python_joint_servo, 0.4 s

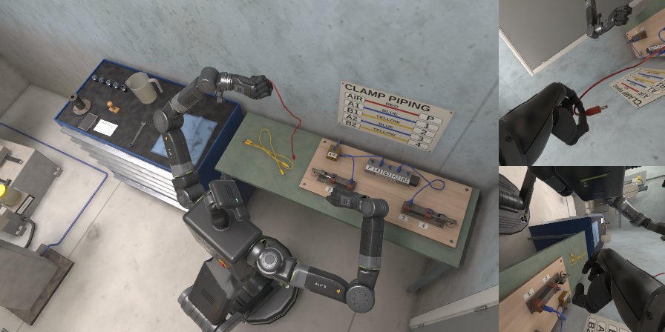R joints 94 73 -63 103 135 -82 -100, 423 -261 217, 51 35 -79, -57 82 0, 11, tips 17 29 107, 18 66 108, 6 44 75, -10 40 66, -21 39 60. L joints 148 43 -89 80 135 -47 -91, 488 100 604, 93 -34 -14, 34 94 0, 0, tips 18 -38 108, 20 -51 108, 7 -45 63, -10 -43 56, -22 -42 51. Torso joints 233. Base. Camera -91 -534 1594, 25 42 -87, 66 -73 -16
right.servo_j([1.649, 1.277, -1.095, 1.799, 2.364, -1.433, -1.752])
right.gripper.move(0.011)
right.move_thumb(0.017, 0.029, 0.107)
right.move_index(0.018, 0.066, 0.108)
right.move_middle(0.006, 0.044, 0.075)
right.move_ring(-0.010, 0.040, 0.066)
right.move_little(-0.021, 0.039, 0.060)
left.servo_j([2.580, 0.745, -1.550, 1.392, 2.364, -0.819, -1.583])
left.gripper.move(0.000)
left.move_thumb(0.018, -0.038, 0.108)
left.move_index(0.020, -0.051, 0.108)
left.move_middle(0.007, -0.045, 0.063)
left.move_ring(-0.010, -0.043, 0.056)
left.move_little(-0.022, -0.042, 0.051)
torso.move(0.233)
base.move(0.000, 0.000, 0.000)

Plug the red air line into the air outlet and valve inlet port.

right.move_thumb(0.017, 0.028, 0.107)
right.move_little(-0.021, 0.039, 0.059)
left.servo_j([2.579, 0.708, -1.506, 1.317, 2.353, -0.826, -1.610])
left.move_thumb(0.020, -0.050, 0.101)
left.move_index(0.021, -0.040, 0.101)
left.move_middle(0.007, -0.045, 0.062)
left.move_ring(-0.010, -0.043, 0.055)
